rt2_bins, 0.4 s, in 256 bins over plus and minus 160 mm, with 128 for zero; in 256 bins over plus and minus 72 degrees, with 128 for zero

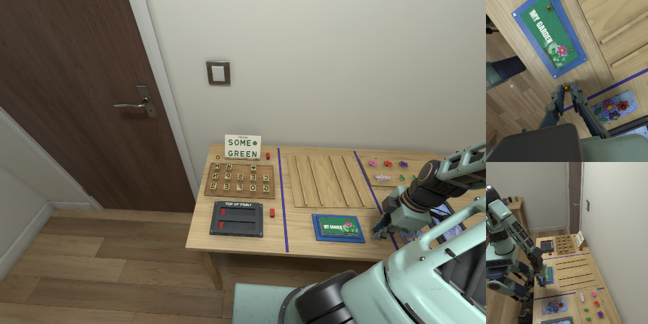R 299 -274 51, 0 0 -100, 97 -24 0, 16. Base. Camera -1 140 681, 67 5 -74, 7 -100 0

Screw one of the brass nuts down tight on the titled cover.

0 140 144 152 128 127 182 241 128 128 128
